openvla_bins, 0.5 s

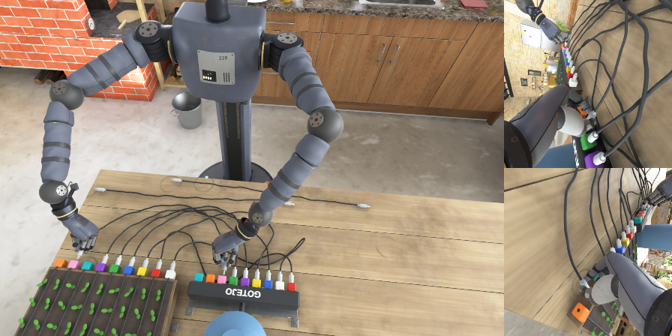R -562 268 983, -34 89 31, 93 29 21, 2, tips 15 34 124, 16 58 126, 6 44 68, -10 41 60, -22 40 55. L -87 307 953, -5 94 33, 100 7 -5, 2, tips 15 -34 124, 16 -59 126, 7 -44 67, -10 -42 60, -21 -40 54. Base. Camera 990, 1 -61 -79

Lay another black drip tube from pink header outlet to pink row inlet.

128 133 123 132 125 126 0 128 128 128 128 128 128 128 128 128 128 128 128 128 128 128 126 132 125 131 130 131 0 128 128 128 128 128 128 128 128 128 128 128 128 128 128 128 128 128 128
